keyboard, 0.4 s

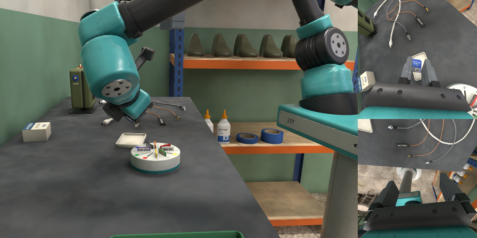R -23 -31 957, 0 100 0, -35 0 94, 94. L -99 165 670, 7 58 81, 81 44 -39, 24. Camera 1046, 1 26 97, 100 -2 0

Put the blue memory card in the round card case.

L> d8 r6 s25 k2 e22 j25 x2
